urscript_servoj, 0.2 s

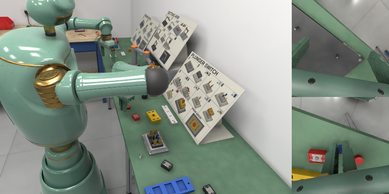R joints 107 26 -111 129 112 -85 98, 327 -80 947, 0 0 -100, -47 88 0, 9. L joints 129 87 -117 125 -123 113 -158, 358 401 1027, 1 0 -100, -38 93 -1, 110. Torso joints 327. Base. Camera 130 -827 1537, 32 77 -56, 93 -36 4
servoj([1.8719, 0.4543, -1.9289, 2.2545, 1.9486, -1.4865, 1.7184]) # right
rq_move(234) # right
servoj([2.2525, 1.5190, -2.0392, 2.1745, -2.1550, 1.9743, -2.7544]) # left
rq_move(0) # left
set_torso([0.327])
set_base([0.000, 0.000, 0.0000])

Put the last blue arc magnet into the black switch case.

servoj([1.9667, 0.5879, -1.9255, 2.2991, 2.0489, -1.5085, 1.7112]) # right
rq_move(255) # right
servoj([2.2526, 1.5176, -2.0391, 2.1754, -2.1548, 1.9744, -2.7524]) # left
set_base([0.000, 0.000, 0.0002])
